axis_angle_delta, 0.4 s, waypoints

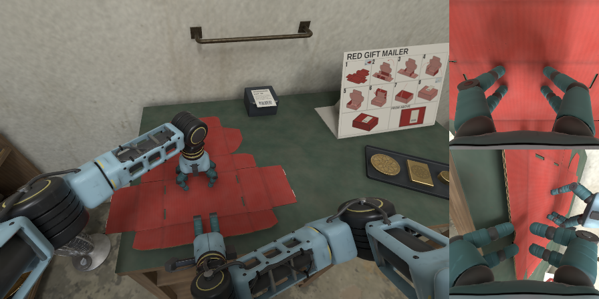R 350 2 36, 75 3 -66, 66 3 75, 19, tips 19 -21 108, 19 15 107, -19 15 107, -19 -16 107. L 523 19 17, 0 0 -100, 3 -100 0, 58, tips 18 37 131, 19 -37 131, -19 -37 131, -19 37 131. Base. Camera 126 -11 593, 66 -9 -74, -14 -99 0

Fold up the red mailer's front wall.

right position: 1.6 0.0 1.8; rotation: 0.05 -1.00 -0.05 7.0; gripper: 2.1; thumb: 0.0 0.3 0.3; index: 0.0 0.4 0.2; middle: 0.0 0.4 0.2; ring: 0.0 -0.3 0.2
left position: -0.2 0.1 -1.0; rotation: -0.05 0.96 0.29 0.4; gripper: 5.9; thumb: 0.1 0.0 0.0; index: 0.0 -0.1 0.1; middle: 0.0 0.1 0.1; ring: 0.0 0.0 0.0
base: 0.0 0.0 0.0
